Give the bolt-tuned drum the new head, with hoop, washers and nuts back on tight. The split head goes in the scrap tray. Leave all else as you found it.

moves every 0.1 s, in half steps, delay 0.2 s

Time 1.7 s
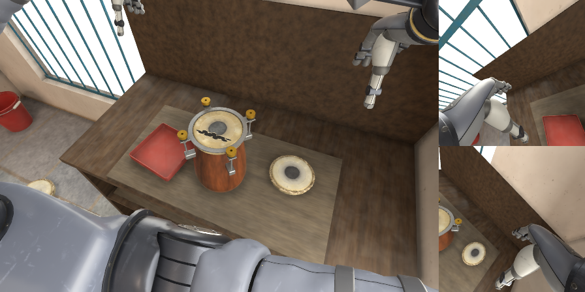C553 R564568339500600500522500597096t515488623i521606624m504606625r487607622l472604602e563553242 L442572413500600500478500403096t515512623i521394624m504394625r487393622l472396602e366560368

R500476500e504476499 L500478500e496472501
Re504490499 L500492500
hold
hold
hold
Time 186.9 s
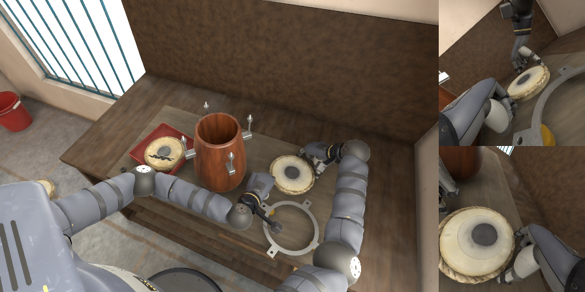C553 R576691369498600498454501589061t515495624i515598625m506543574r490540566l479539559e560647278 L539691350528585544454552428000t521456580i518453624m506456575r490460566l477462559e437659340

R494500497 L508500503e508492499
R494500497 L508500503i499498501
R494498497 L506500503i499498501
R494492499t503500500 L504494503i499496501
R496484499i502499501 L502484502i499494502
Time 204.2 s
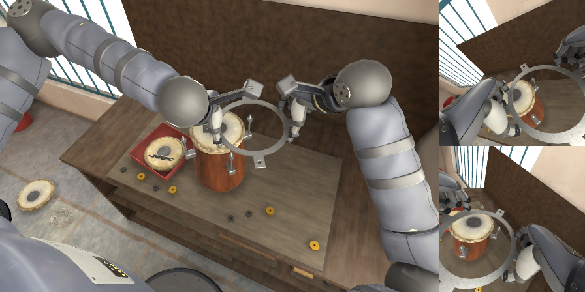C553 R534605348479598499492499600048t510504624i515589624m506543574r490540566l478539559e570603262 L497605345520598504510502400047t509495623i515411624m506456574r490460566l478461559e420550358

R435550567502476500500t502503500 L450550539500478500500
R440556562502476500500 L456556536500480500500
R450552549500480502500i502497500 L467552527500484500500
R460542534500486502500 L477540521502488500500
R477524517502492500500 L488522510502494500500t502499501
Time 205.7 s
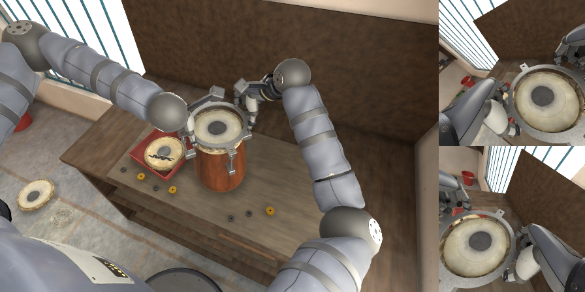C553 R514625372480598492465501594047t510505623i515589624m506543574r490540566l478539559e554609283 L478625358518598506536499407047t509495623i515411624m506456574r490460566l478461559e407562363

R494516497 L502514500
R494516497 L502514500t503496501e504500499
R494512499 L504510503t503496500
hold
hold
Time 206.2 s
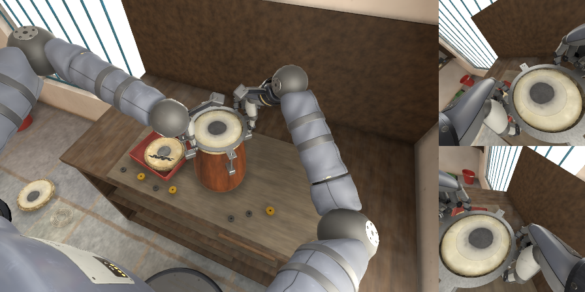C553 R514629372480598491465502594046t510505623i515589624m506543574r490540566l478539559e553610283 L478629358518598506536499407046t509495624i515410624m506456574r490460566l478461559e408564364

L502498500i502504500
hold
Rt504494502i503506503 Lt505504502i503496502
R498500500t505494502i503507502 L498498500t506504503i503494503
R504502501t506495502i503506501 L494498499t507503502i502494502
R508502501i502503500 L490498498t506501501
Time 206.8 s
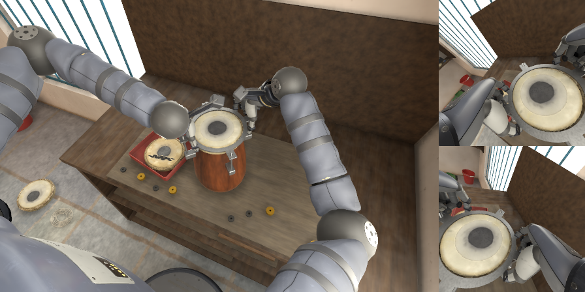C553 R514630372480598491465502594049t511504624i515592625m506543574r490540566l478539559e553611283 L478630358518598506536499407047t510495624i515409624m506456574r490460566l478461559e408564364

R512500504t503499501i500502500 L488498496t503500500i499501500
R512500504t501500500i498498500 L488498496t501489501i499514502m500500498r500499498l501500499
R510490503t499512501i498484502m500500499r500501498l501500499 L490490497t499476500i499527501m500500497r500500497l501500497
R506474501t499498499i498499500m500500501r500501500l501500500 L494476497t500471498i500531499m500500497
R502462500t499508501i499489501m500500499r500500499 L498464498t499508499i499491499m500500501r500500501l500500501
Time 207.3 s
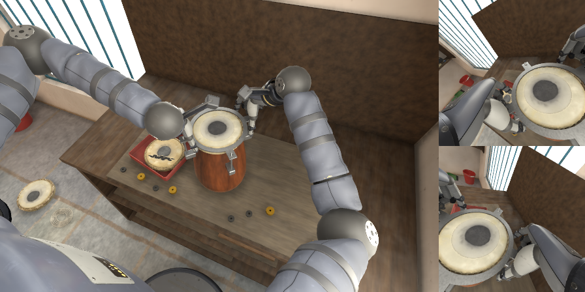C553 R516630373480598491464502593056t517499626i517596626m506543574r490540566l478539559e553610283 L476629357518598506535499406045t516493626i516411628m506456573r490460565l479461559e406564364

R498462500t500523499i501476498m500500497r500500497l500501498 L500462500t500528497i499473497
R498472500t500503500i500498500m500501500r500499500l500501500 L500472500t499528498
Rt500511499i500492500m500500499r500500498l500500498 Lt500513499i500490498m500500501l500500501
Rt500480498i499522498m500500503r500500502l500500502 L500498500t500502500
Rm500500502
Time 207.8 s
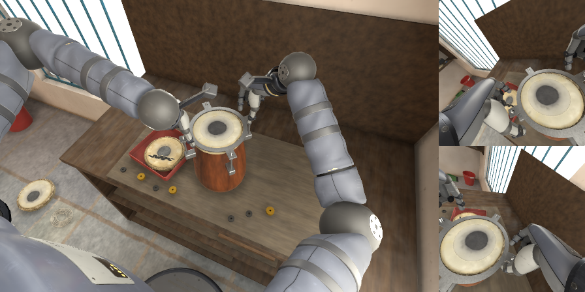C553 R516622373480598491464501593033t515514626i516579627m506544572r490540564l479540558e554606285 L475622357518598506535499406059t515503624i515403625m506456573r491460565l479461559e404560363

hold
Rl500500501
R499498496t500503500i500495500 L498500500t500496500i500504500
R496492473t500508497i500487490 L485504494t500492498i500511494
R494482448500502500500t500512491i500487488 L467508489t500489491i500511491
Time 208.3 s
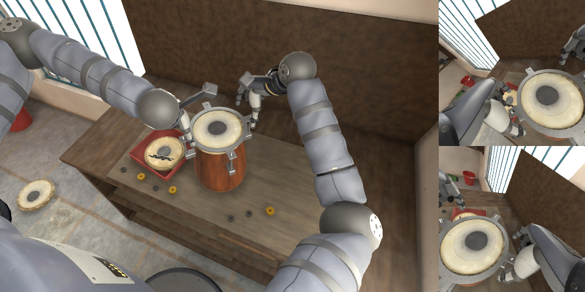C553 R516622373480598491464502593058t515497624i515596625m506544574r490540566l479540560e554606285 L475622357518598506535499406058t515503624i515403626m506456574r490460566l479461559e404560363

R489474424t500512486i501488484 L452518485t500488486i501513483
R484468406500504498500t500510485i501490490e539502443 L444526481500498502500t501489485i501511487e463508502
R483468398498506498500t501511490i501496495 L444536483t501488490i501510492e469514501
R482470396498508498500t500505495i500498499 L448544486500498502500t500491496m500500499l500500499e469520503
R482480396496510497500i500498500 L453552489498496502500t500499498m500500501l501500500
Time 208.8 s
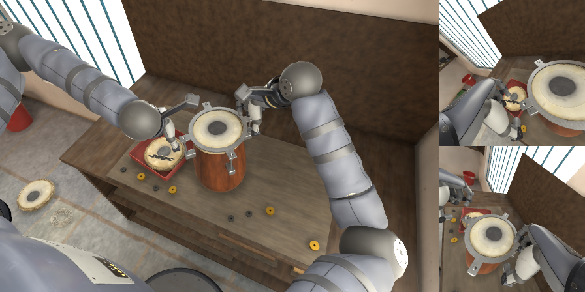C553 R514616355481598492467501594030t516515610i516575608m506544574r490540566l478539560e560608275 L465626354518598506536499407031t516486610i516424609m506456574r490460566l479461559e398562364

R481490398496512497500t500501499i500497499 L457556489497496504500t500498498i500503499l501500500
R479516402497514495500t501510497i502489496m500500498r500500498l501500498 L461558490497496504500t501488496i502512495m500500498r500500498l500500499
R479540410499516496500t500502499i500497499m500500499r499500500l501500500 L463562492497494504500t500498500i500499500m501500500r500500501l500500501
R481568428499518494500t501509498i502491497m500500498r500500498l500500498 L465564493497494504500m500500501l500500501e490534500
R485588451497520493500t500497501i499505502m500500501r500500501l500500501 L468564495499494506500m500500501l500500501
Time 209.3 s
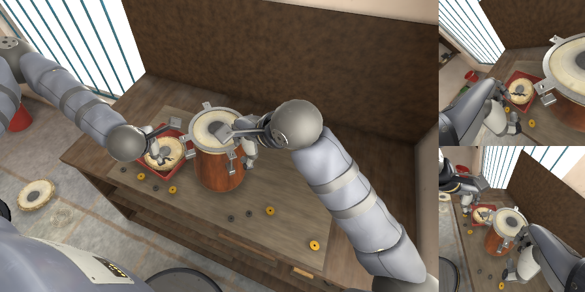C553 R509615329484598493477503597018t516524605i517568606m506544573r490540565l479539559e568608259 L453641351516599505539498408014t516474605i518434605m506456573r491460565l479461559e391569365

R488600472497520493500 L472564498499494506500
R490604486499522494500 L474566498497492506500
R491606493499524492500 L476566498497492506500e500538498
R492606497501526492500 L478566499497492506500e505536497
R494606501501526492500 L480566501497492506500e503536496
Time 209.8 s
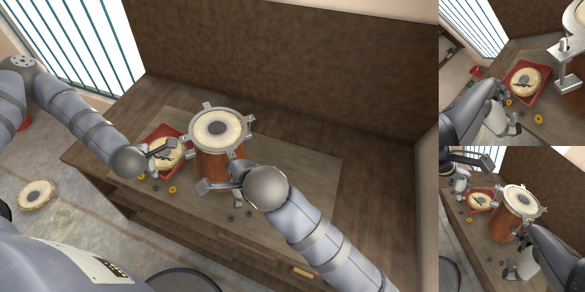C553 R506640319488599494497505600021t517522606i517572607m506544574r490540566l479539560e567618244 L445658350511599503545498411022t516479607i517427607m506456574r491460566l479461560e389580365

R495606505501526492500 L480566501497492506500
R495604507502528490500 L482568501497492506500e494554489
R495604507502530490500 L483568504497492506500e496558485
R495604509503530492500 L485568506499492508500e496556485
R497602510503528492500 L489564506499492506500e495558483
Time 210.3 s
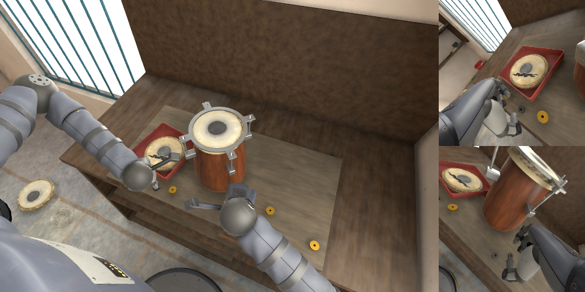C553 R504668320494600497522504597021t517522606i517572607m506544574r490540566l479539560e557631238 L439676350505600501552498414022t516479607i517427607m506456574r491460566l479461560e389591363

R499584508503524492500 L493552505499492504500e496546485
R499560506503518494500 L495540505497494504500
R499530504 L499520504
hold
hold
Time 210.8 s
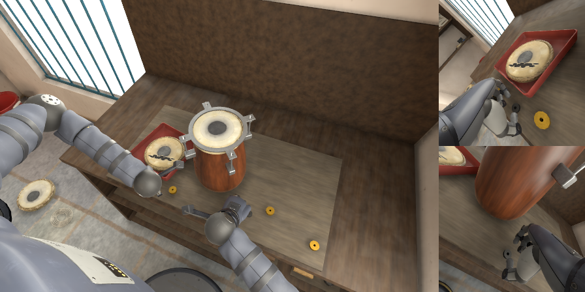C553 R504690322500600500542500591021t517522606i517572607m506544574r490540566l479539560e546641236 L437690351500600500557500418022t516479607i517427607m506456574r491460566l479461560e388603359

hold
R500510498t501504500i501495500 L498512500t501495500i500505500
R502522498500502498500 L498522500502500500500
R500524498 L498524498i501505500
R500518500500500500500t500502500i500495500 L498518498i500505500
R500510500 L500510500i500505500
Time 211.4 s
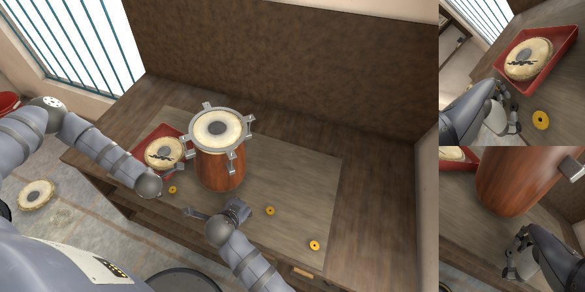C553 R504693322500600500543500590017t517524606i517569607m506544574r490540566l479539560e544642236 L437693351500600500557500418017t517475607i517431608m506456574r491460566l479461560e389605359

Rt500502500i500495500 Lt500498499i500505500
Rt500503500i500495500 Lt501497500i501505500
Rt500503500 Lt501496500i501505500
Rt500503500i500495500 Lt500496500i500505500
Rt500499500i500499500 Lt500501500i500501500
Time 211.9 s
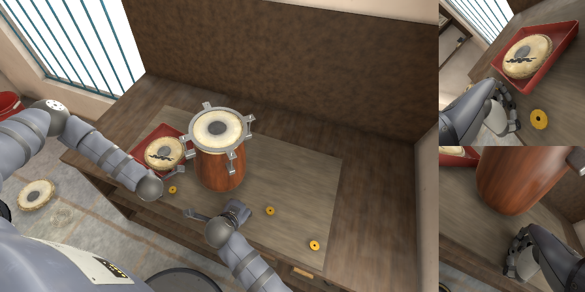C553 R504695322500600500543500590011t517528606i518563607m506544574r490540566l479539560e544643235 L437695351500600501557500418010t517472606i518437608m506456574r491460566l479461560e389607358

Rt500502499i500497499m500500498r500500498l500500498 Lt500499499i500502499m500500499r500500498l500500499
R500500500m500500497r500500497 L500498498t500498498m500500497r500500497l501500497
R500484500t501503499m500500497l501500497 L498482498t500496499i500503499
R500462500i501496499m500500497r500500497 L496460501500504500500m500500497r499500497l501500497
R502438500500496500500t500502499i501496498m500500497r500500497l501500498 L487430504500512500500m500500497r499500497l500500497e473448516
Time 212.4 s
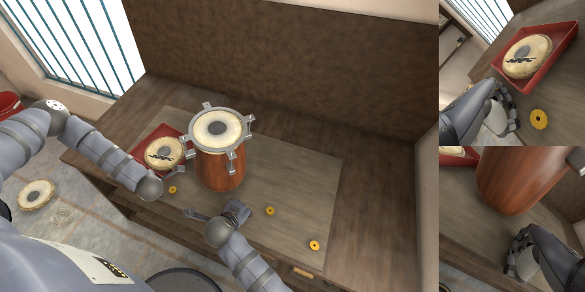C553 R504695322500600500543500590009t517529606i518562608m506544572r490540564l478540558e544643235 L437695351500600500557500418008t517471606i518439608m506456573r491460565l479461559e389607358

R500420500500490500500m500500497l500500498 L479406505500522500500m500500497e459428518
R500410500500488500500 L482388511500530500500i501504498m500500497r500499498l500499498e449416514
R500404502500488500500m500500498r500501498l500501498 L491380519500534500500e444412508
R500402502500488500500t499501499i500497499r500501499 L508378528500534500500e451412503
R499402504500488500500r500501500 L521384536500534502500r500499498l500499499e462418498
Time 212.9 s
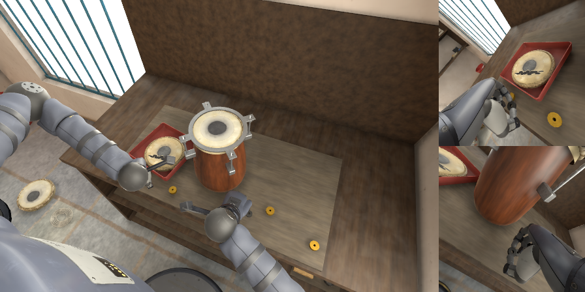C553 R504678322500600500538500593008t518530607i518562608m506544568r490540561l479540555e548639238 L433675352500600500544500410007t517470607i518438608m506456568r490460561l479461555e381593361

R499404504498488500500m500500501e511492524 L538390542500534502500e474422496
R501404506498488500500l500500501e518474551 L551396548500534500500e484428496
R501404506498490500500 L565406552500534500500e500434498
R501404508500490500500 L572416556500534500500
R500402512500492500500 L582424557500534500500
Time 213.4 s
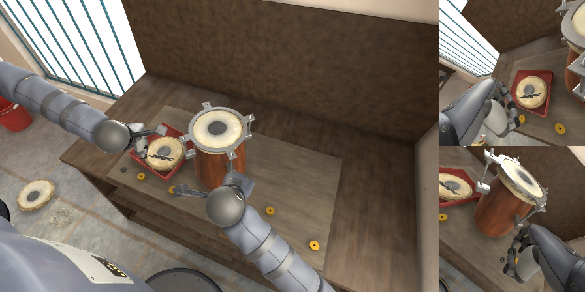C553 R504652323500600500527500596008t517530607i518562608m506544567r490541560l479541554e553634247 L440645362500600500514500401007t517470607i518438608m506456567r490458559l478459553e372571361

R502404516500494500500e511454573 L590434558500534500500
R500410526500494500500e527424573 L598446558500534498500
R502422539498494500500e536406566 L603460556500534498500
R504454555e525426550 L607478553500534500500
R504488565500498502500e505462533 L604494548500532500500
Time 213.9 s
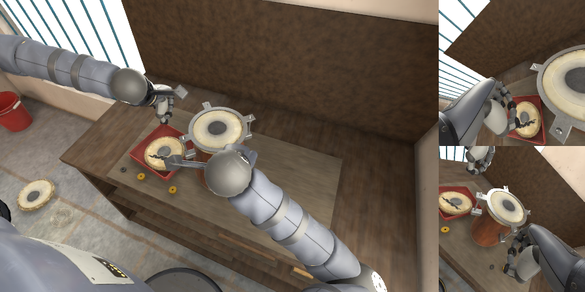C553 R504627326501600501520499598008t517530607i518562608m506544568r490541560l478541555e557621266 L463626377500600500483500401007t518470607i518438608m506456567r490458559l478459553e379560362

R504512555 L584506533502526498500
R502522539i501496498 L557512521502518498500
R499516518 L529510508
Rl501500499 L508504501500502498500
Rt500502498m500500499r500501499
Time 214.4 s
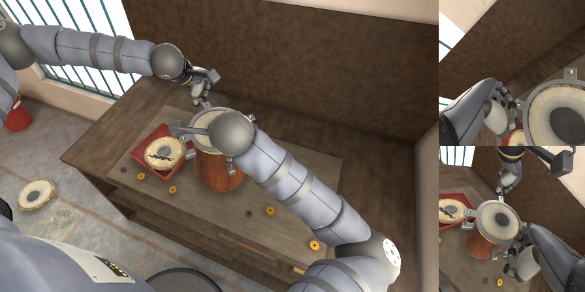C553 R505623340500600499518501598008t517530607i518562608m506544568r490541560l478541555e559612274 L486624388500600500458500409007t518470607i518438608m506456567r490458559l478459553e396561364

hold
L500502500
hold
Rt500501499i500497499m500500501 L500502500
Rr499500501l500500501 L500502500
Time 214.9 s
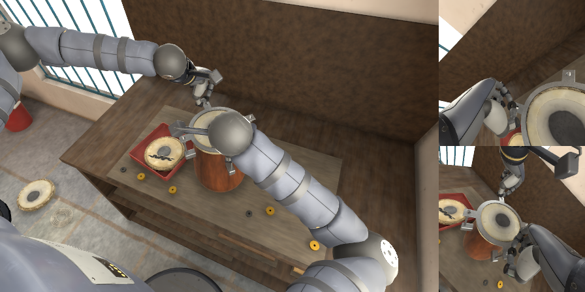C553 R505624341500600500518500598008t517530607i518562608m506544567r490542559l479541554e559612274 L487624388500600500457500409007t518470607i518438608m506456567r490458559l478459553e396561364

hold
hold
hold
R500510500 L500508500
R500520500 L498516502500500502500
R500522500 L498518502
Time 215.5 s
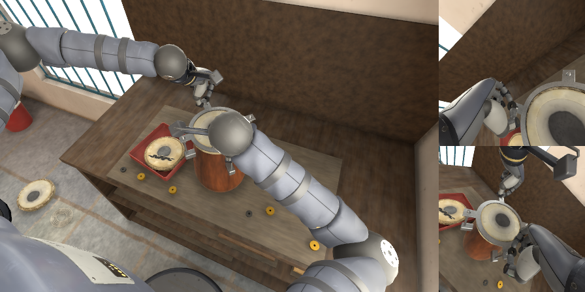C553 R505624341500600500518500598008t518530607i518562608m506544568r490542560l479541555e559612274 L488625389500600500458500409007t518470607i518438608m506456567r490458559l478459553e396562364

R500516500 L500516502
R500514500 L500516500e502502500
R500514500 L500514500
R500510500 L500508500
hold
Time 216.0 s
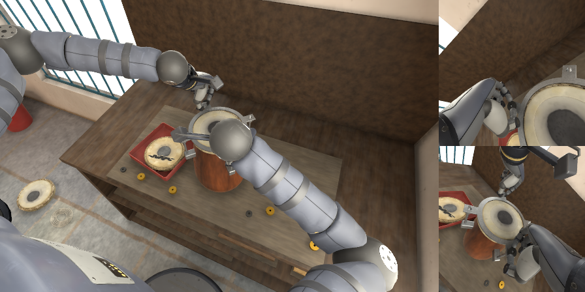C553 R505629341500600500518500598008t518530607i518562608m506544568r490542560l479541555e559614272 L487629389500600500457500409007t518470607i518438608m506456567r490458559l478459553e397564364

hold
R500500500500496500500i501498499 L500502500500498500500t500499499i500502499
R500500500500494500500t500500501i500499500 L500500500500496500500t500501500i500501500
Rt500498500i500502500 L500500500500496500500t500502500i500498500
Rt500497500i499503500 L500498500t500503500i500497500
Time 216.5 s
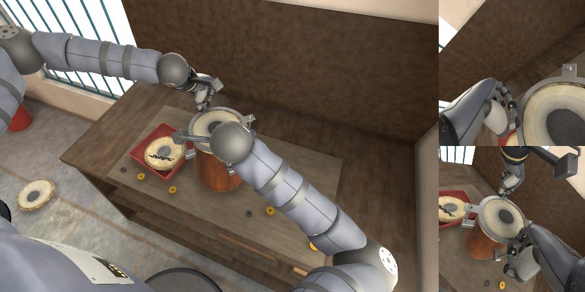C553 R505630341500600500517500598009t518530607i518562608m506544568r490542560l479541555e559615271 L487630389500600500458500409007t518469607i518438608m506456567r490458559l478459553e397564364

R500496500t499495500i499505500 L500496500t500504500i500496500
R500490500t499493500i499509500m500500502r500500501l500499501 L500490500t499507500i499492500m500500502r500500502l500500501
R502474498i499508500m500500504r500499503l500500502 L496474499t499506501i499492500m500500504r500500503l501502503
R507460491m500500505r500498503l500500502 L484462498500496500500t499504500m500500506r500500504
R525470471500504498500m500500504r500499503l500500502 L444476494500490500500l500500502
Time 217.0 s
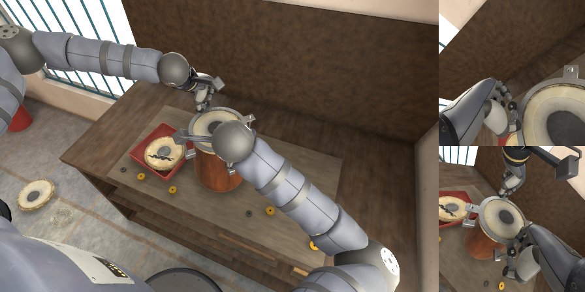C553 R505629341500600500516500599017t517524607i517568608m506544568r490542561l478540555e559614271 L487629389500600500460500408015t517475607i518433608m506456567r490458559l478459553e398563364

R542494452500508498500r500500502 L407500488500484500500m500500503r500500502l500500502e424492494
R545526446500508500500r500500502l500500501 L387530483500480500500r500500502e408506492
R539550453500508500500m500500501l501500501 L388548481500478500500m500500501l500500502e415518489
R531570468500510500500 L394564482500478500500r500500502l500500502e423528486
R521582479500510500500r500500501 L399572485500478502500r500501501
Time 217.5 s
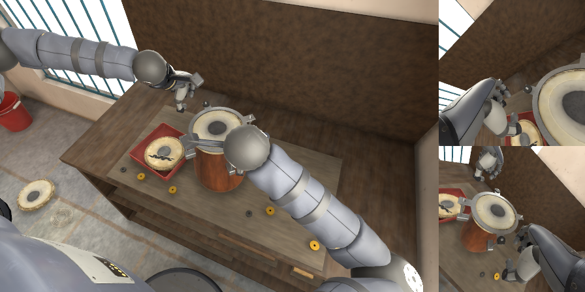C553 R512626333501600500520499598023t517521607i516573608m506544573r490540565l478540558e565613263 L471627387500600500469500405022t516479607i517427608m506457573r490459563l479461557e383561363

R512588488498510500500l500499501 L401578485498478502500r500501501
R507588491500510500500 L403580483498480500500r500501501
R503588494500508500500e490522462 L406584482500480500500
R503588494500508500500 L410586480500478502500
R503590496500510500500 L412588480500478502500
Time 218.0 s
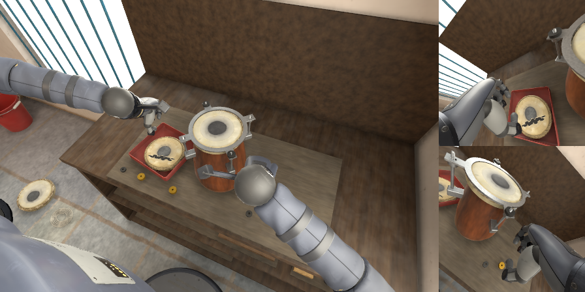C553 R518647327500600500529500596023t517521607i516573608m506544574r490540566l478539559e565620247 L443646382500600500489500401022t516479607i517427608m506457574r490459566l478461559e363571358

R502590498500510500500 L414592481500478500500e461538476
R502588498500508500500 L416592483500478500500e465536476
R502588498502510500500 L418592481500480500500e469536477
R503586496502510500500 L420590480500480500500e472544473
R501580496500508500500 L428586481500480500500e479544477
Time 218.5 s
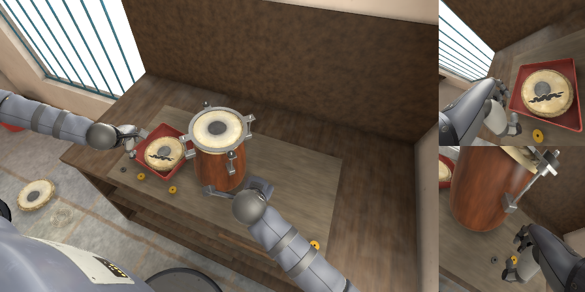C553 R518671326500600499536500593023t517521607i516573608m506544574r490540566l478539559e561627240 L420669377500600500509500400022t516479607i517427608m506457574r490460566l478461559e352581352

R500564498500506500500 L444570483500484500500
R502544498 L461550490500490500500
R502522500500502500500 L481524495
L494506497500498502500
R500500500
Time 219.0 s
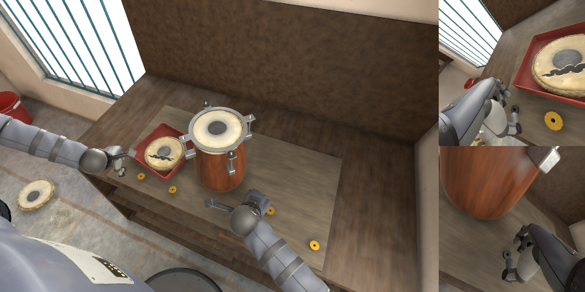C553 R519689326500600500542500591023t517521607i516573608m506544574r490540566l478539559e556633237 L403690372501600500524499403022t516479607i517427608m506457574r490460566l478461559e346590346

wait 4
L500498500
hold
hold
hold
R500512498t501505500i501494500 L500512500502500498500t501495500i500506500
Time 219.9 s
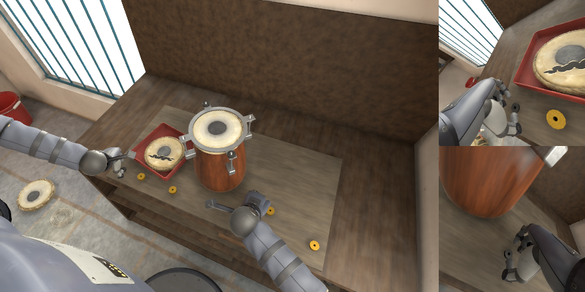C553 R519690326500600500542500591023t517521607i516573608m506544574r490540566l478539559e555633237 L402690372500600499525499403022t516479607i517427608m506457574r490460566l478461559e346591346

R501522496 L500524500
R500524498502502500500i501494500 L498526500
R500518500i501494500 L500520500i501506500
R500510500t500501500i501494500 Lt500499500i501506500
Rt500502500i501494500 Lt500498500i501506500
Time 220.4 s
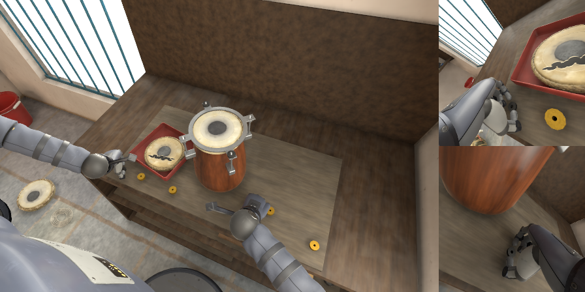C553 R519694325500600500543500590015t517526607i517567608m506544574r490540566l478539559e554634236 L402694372500600500525500403014t517474607i517433608m506457574r490460566l478461559e348593347

Rt500503500i500495500 L500502498t500497500i500505500
Rt500504500i500495500 Lt500496500i500505500
Rt500501499i500499499 Lt500499499i500501499
Rt500502498i500497498m500500499r500500499l501500499 Lt500498498i500503498m500500499r500500499l501500499
Rm500500497r500500497l501500497 Li501503498m500500497r500500497l501500497
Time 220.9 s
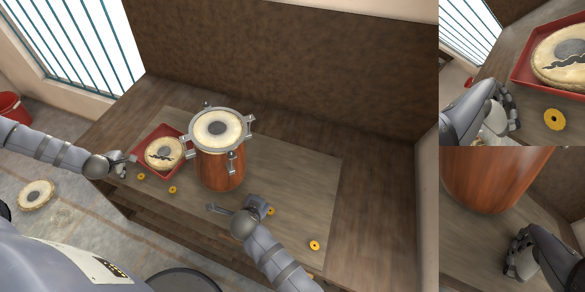C553 R519695326500600501543499590009t517528607i518561609m506544574r490540566l478539559e554635236 L402695372501600501525501403009t517472607i518439608m506457574r490460566l478461559e348594347

R500498498t500503499i500496499 L500498500i501504499
R502482500i501496499m500500497r500500497 L502482498t500498499m500500497r500500497
R503460505t500501499m500500497r500500497l500501498e515486510 L510460498m500500497r500500497l500500498
R508432515m500500497r500501498e521478519 L536438491500506500500m500500497
R514414526e522474528 L563424487500512500500
R515402537r500501499 L580414482500514500500m500499498r500499498l500499499
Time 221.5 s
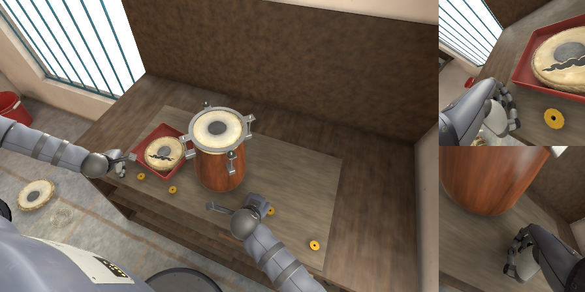C553 R519691326500600500543500590009t518529607i518562609m506544570r490540562l479540556e555633237 L403691371500600500525500403009t518471607i518438608m506456570r490460562l479461556e347592346

R514398543 L586410481500514500500e534474529
R511398546 L586406481500516500500e544470533
R507398550 L584404480500516500500e550472532
R504400551 L584404480500516500500e552468532
R504400555 L584406480500516500500
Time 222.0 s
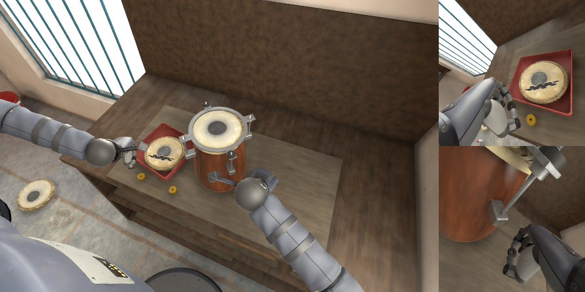C553 R523666335500600501543499590009t518528607i518561608m506544568r490541561l479540555e560627247 L423668367501600501513501401009t518471607i518438609m506455567r490459559l479460554e354586352

R505402557 L586406481500516500500
R503404561 L586406479498516500500t500498499i501505498m500500499r499499499l500500499
R500408565 L586406479498516500500
R498412568 L588410479500516500500e580448520
R492426578 L592418480500516500500e589448516
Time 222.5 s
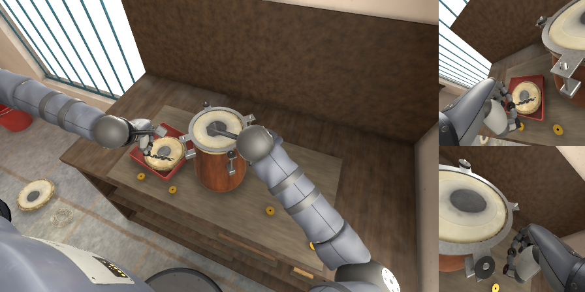C553 R524640350500600500543500590009t518528607i518561608m506544568r490541561l479540555e559619266 L446643362501600501498501400008t518471607i518439608m506455567r490459559l479460554e370577361

R487444583500500498500 L590430479500514500500e588460509
R485476573 L576460481500512500500e572478505
R486502554 L555490486500510500500e552492502
R492510529 L529500494
R497502510 L510500498
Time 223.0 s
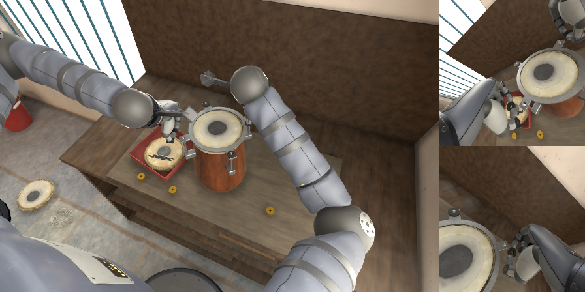C553 R521623370500600500543500590009t518528607i518561608m506544568r490541561l479540555e551608286 L469624357500600501485500401008t518471607i519439609m506455566r490458559l478460553e391566364

L500500498
hold
hold
hold
hold
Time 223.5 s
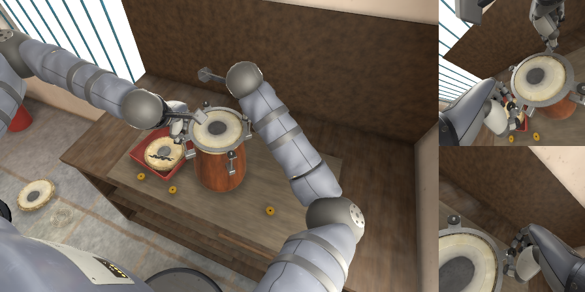C553 R520624374501600500543500590009t518528607i518561608m506544568r490541561l479540555e549608289 L472624356500600501482501402008t518471607i519439609m506455566r490458559l478460553e395566365

L498500500
hold
hold
hold
R502510502 L504510501
R502518502500500502500 L506518501
